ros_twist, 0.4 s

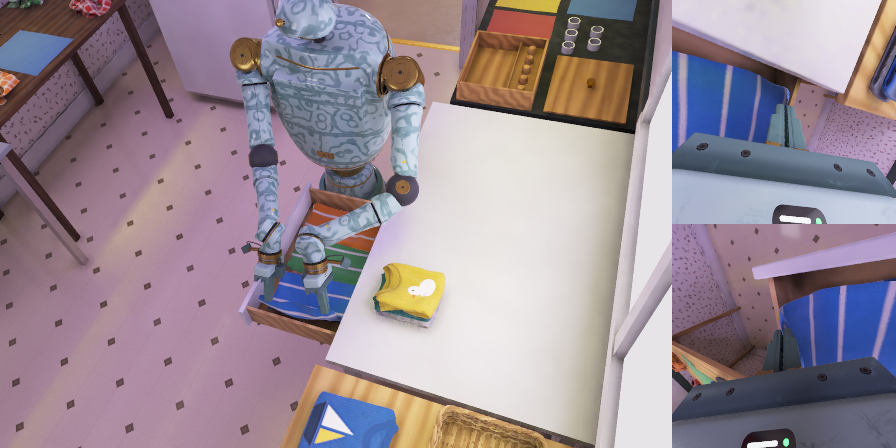R 626 -11 808, 51 3 -86, -86 -6 -52, 2. L 615 165 810, 48 28 -83, 85 6 52, 2. Base. Camera 1321 652 2279, -54 -30 -79, -36 93 -11

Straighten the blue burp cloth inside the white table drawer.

right_twist: {linear: {x: -0.072, y: -0.004, z: -0.043}, angular: {x: 0.01, y: 0.03, z: 0.00}}
right_gripper: {position: 0.004}
left_twist: {linear: {x: -0.071, y: -0.005, z: -0.042}, angular: {x: 0.02, y: 0.02, z: 0.00}}
left_gripper: {position: 0.003}
cmd_vel: {linear: {x: 0.000, y: 0.000}, angular: {z: 0.000}}
